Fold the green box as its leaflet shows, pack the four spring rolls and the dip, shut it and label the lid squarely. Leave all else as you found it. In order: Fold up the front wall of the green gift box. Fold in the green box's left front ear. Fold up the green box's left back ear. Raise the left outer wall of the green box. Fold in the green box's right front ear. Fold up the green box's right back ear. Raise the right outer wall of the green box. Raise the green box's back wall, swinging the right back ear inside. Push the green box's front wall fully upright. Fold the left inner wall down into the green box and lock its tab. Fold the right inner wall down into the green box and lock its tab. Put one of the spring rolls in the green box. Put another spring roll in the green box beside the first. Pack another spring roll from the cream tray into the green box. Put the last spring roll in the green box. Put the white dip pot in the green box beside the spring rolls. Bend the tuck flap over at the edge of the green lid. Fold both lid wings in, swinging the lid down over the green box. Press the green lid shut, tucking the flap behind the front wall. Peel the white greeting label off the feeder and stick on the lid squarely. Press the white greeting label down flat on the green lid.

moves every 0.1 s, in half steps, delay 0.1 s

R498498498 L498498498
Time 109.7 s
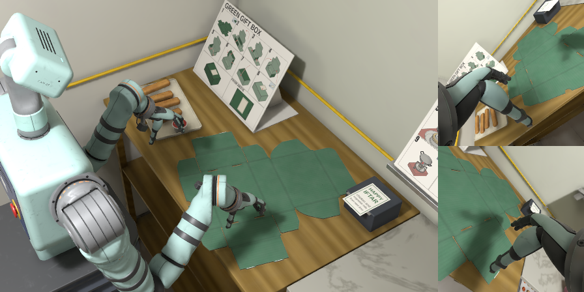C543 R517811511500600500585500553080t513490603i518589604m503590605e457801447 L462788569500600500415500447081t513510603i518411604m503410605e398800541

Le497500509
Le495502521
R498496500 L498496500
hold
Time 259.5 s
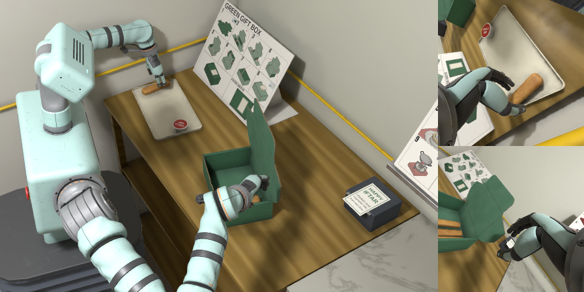C543 R524783506526591533554458572040t512513605i518566605m504566605e477772406 L441830689489590542441460571045t513489604i517432605m504432605e378768647

L499518496
L497514496
L498506498
hold
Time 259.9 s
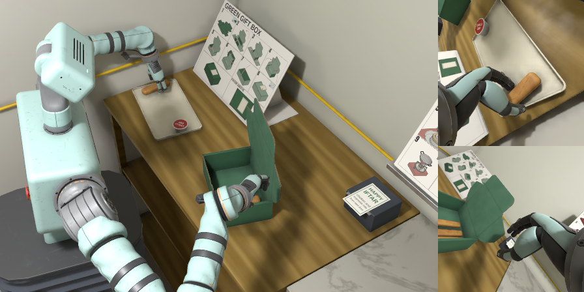C543 R524783505526591533554458572040t512513605i518565605m504566605e477772406 L441834689489590542442460571045t513489604i517432605m504432605e378770647

L500498498
hold
Lt500496500i500503500m500503500
L498498498t500494500i500505500m500505500
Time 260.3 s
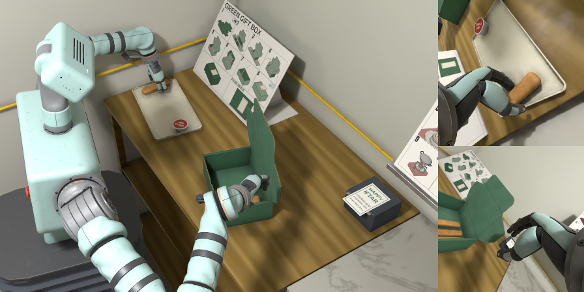C543 R524783506526591533554458572040t512513605i518565605m504566605e477772406 L442834689489590542442460571044t513489604i517433605m504432605e378770647

L498500498m500505500
L498500498t500495500i500505500m500505500
L498500498t500496500i500505500m500505500
L498502498t500496500i500505500m500505500
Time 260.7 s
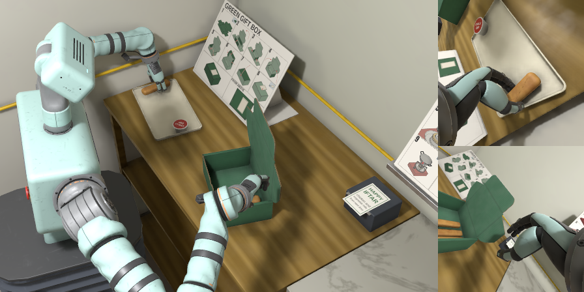C543 R524783506526591533554458572040t512513605i518565605m504566605e477772406 L441835689489590542442460571032t513483604i517439605m504438605e378771646

L500502498t500496500i500505500m500505500
Lt501500500i500501500m500501500
Lt501495499i500502499
Lt501492498i500502499m500501499
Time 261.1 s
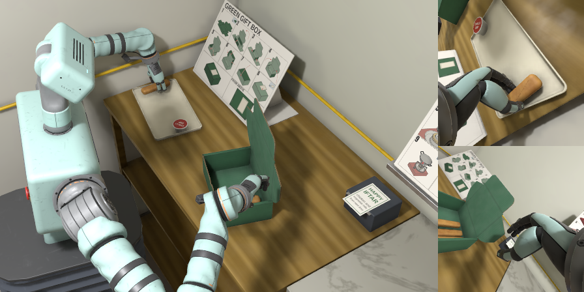C543 R524783505526591534554458572040t512513605i518565605m504566605e477772406 L442836689489590542442460571029t513483605i517442605m504441606e379771646

hold
Li500503500m500503499
Lt500494499
hold
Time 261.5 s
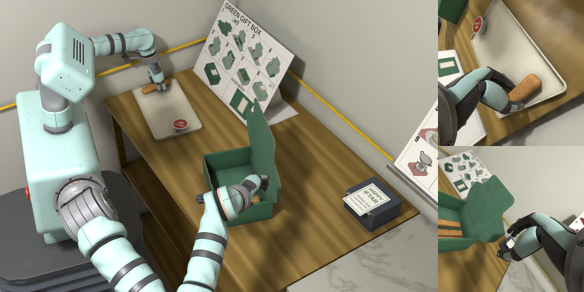C543 R524783505526591534554458572040t512513605i518566605m504566605e477772406 L442836689489590542442460571027t513481604i517442605m504441605e379771646

Li500503499
hold
hold
hold
L499452496
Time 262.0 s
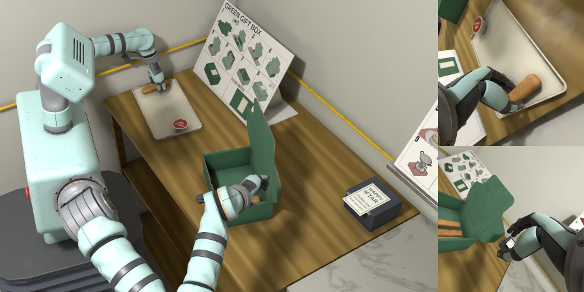C543 R524783506526591533554458572040t512513605i518565605m504566605e477772406 L442836689489590542442460571026t513480604i517443605m504441605e379771646

L504410487
L519418456496504499500t500497500i500502500m500502500
L537446427493508497500t500498500i500502500
L535470429493506497500t500500501i500501501m500503501
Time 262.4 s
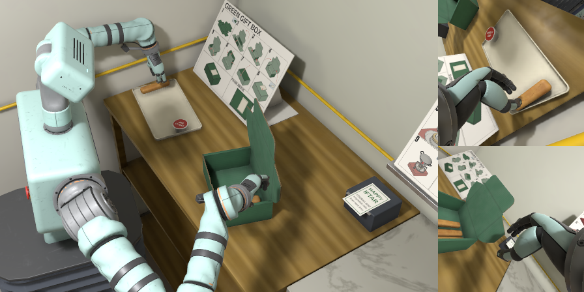C543 R524783506526591533554458572040t512513605i518566605m504566605e477772406 L445822683491591541443461572018t513475603i517445604m504444605e376761648

L518488463t500499501i500502501m500504501
Lt500499501i500502501m500504500
Lt500497501i500504500m500505500
Lt500496500i500505500m500505500
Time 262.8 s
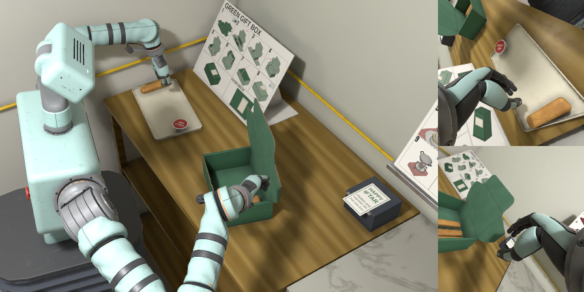C543 R524783506526591533554458572040t512513605i518565605m504566605e477772406 L449820676492592539444463574014t513474604i517447606m504448605e376761648

Lt500496500i500506500m500505500
Lt500495500i500505500m500505500
Lt500496500i500506500m500505500
Lt500499500i500503500m500501500
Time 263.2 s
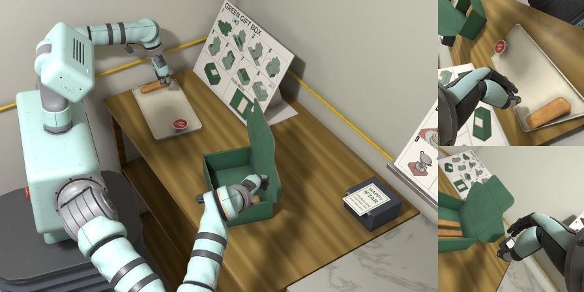C543 R524783505526591533554458572040t512513605i518566605m504566605e477772406 L448820676492592539444463574004t513470605i517453606m504454606e376761648

L491502508502502500500t500507500i500491500m500491500
L481512519504504501500t500513500i500482500m500484500
L474518527504506501500t500514500m500484500
L474518529504508501500
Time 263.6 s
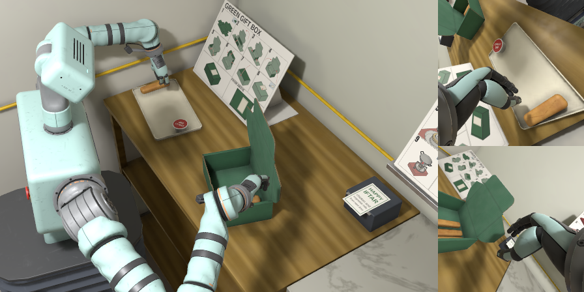C543 R524783506526591534554458572040t512513605i518566605m504566605e477772406 L445823680493591541446462575024t513479605i517441606m504442606e375762648

L476518528504508501500
L478520528
L484526523502504500500
L491530518
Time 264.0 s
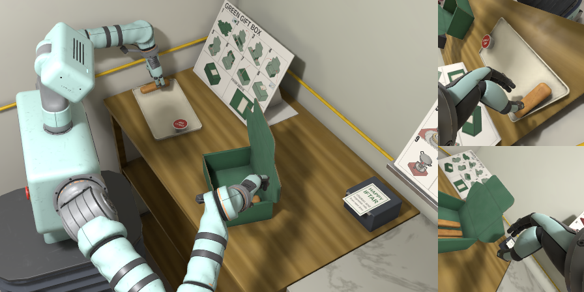C543 R524783506526591533554458572040t512513605i518565605m504566605e477772406 L441827686494590543449460576034t513483605i517438606m504437605e375766647

L496526513
L497520509
L497518507
L499516506
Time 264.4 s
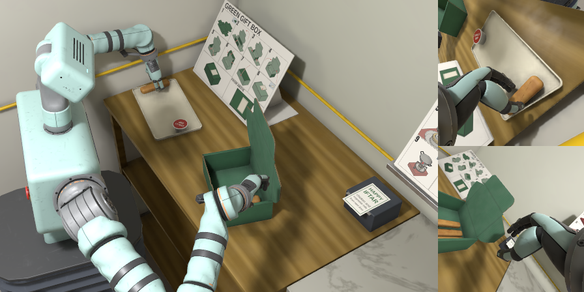C543 R524783506526591533554458572040t512513605i518566605m504566605e477772406 L441833689495590543450460577034t513484605i517437606m504437605e378770646

L502510498498500498500
L506502487491502495500
L509502478487502492500i500498500
L512502474485502492500i501497500
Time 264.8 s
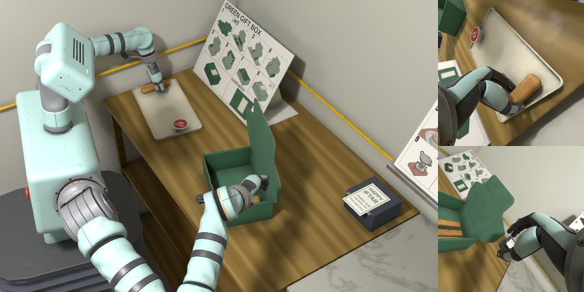C543 R524783505526591534554458572040t512513605i518565605m504566605e477772406 L442836687498592538450466580034t513485605i517440605m504437605e379772646

L514502471484504490500
L515500469484504490500i501495500
L515500469482504491500
L515500469482504489500i500495500
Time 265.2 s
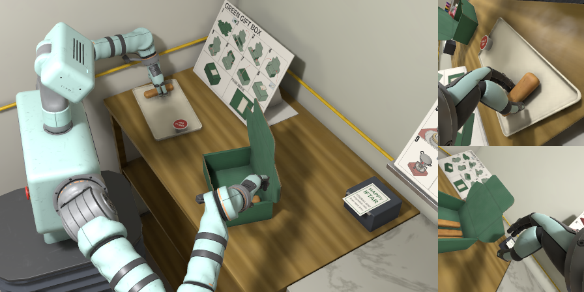C543 R524783506526591533554458572040t512513605i518566605m504566605e477772406 L445836681504596528450478584034t513484605i518439605m504437605e380775645

L515498469482502489500i500495501
L513498469482502491500
L509496478487502494500
L502496489
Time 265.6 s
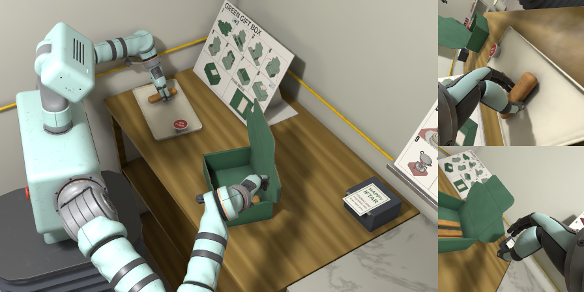C543 R524783506526591533554458572040t512513605i518565605m504566605e477772406 L449837675511598515451492587036t513484605i518435606m504437605e381778644

Li500502500
Li500503500
L500496498t500499500i500502500m500502500
Lt500495500i500507500m500505500
L498496500500496498500m500505500
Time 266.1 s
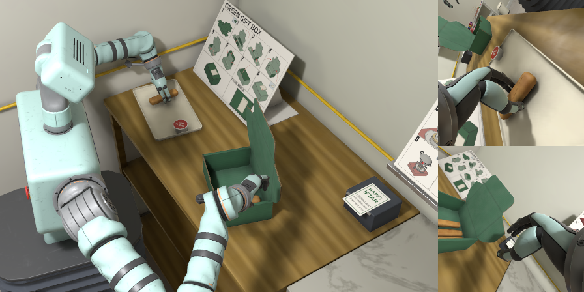C543 R524783506526591533554458572040t512513605i518566605m504566605e477772406 L449837674512598514451494587034t513484605i518437606m504438605e381778644

L498496500500494498500t500495500i500507500m500505500
L498496498498494500500t500499500i500502500m500501500
L498496498498494500500t500495499i500504499m500501499
Lt501491498i499506498m500502499
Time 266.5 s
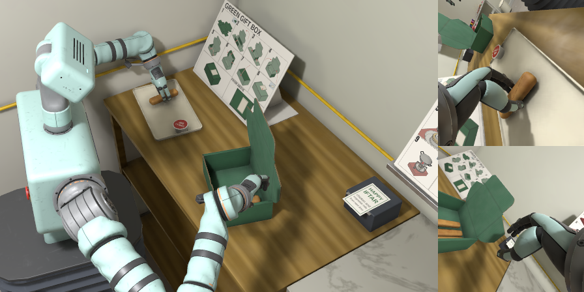C543 R524783506526591533554458572040t512513605i518566605m504566605e477772406 L449836675512598513447495585028t513482605i518441606m504442606e380778644

hold
Lt501491498i499506498m500504499
Li500506499
L499466496
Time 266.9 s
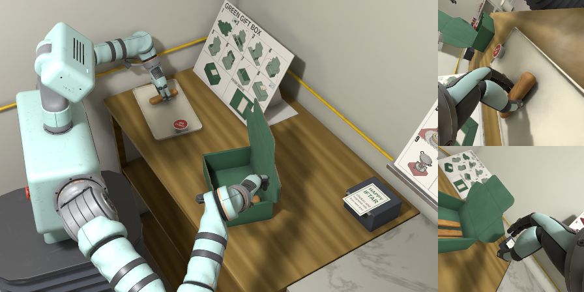C543 R524783506526591533554458572040t512513605i518565605m504566605e477772406 L449837675512598513446495584024t513479604i517443605m504443605e380778644

L503422493
L513416469500504500500
L530436438500506500500
L543460418498506500500
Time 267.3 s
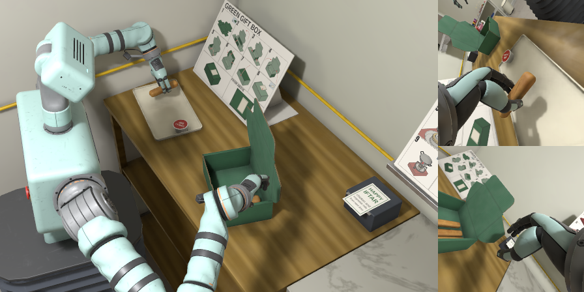C543 R524783506526591533554458572040t512513605i518566605m504566605e477772406 L451823670512598513448495585022t513478604i518444605m504444605e376770646

L548476409498508498500
L550486407498508498500
L550488407498508500500
L550486407496508499500
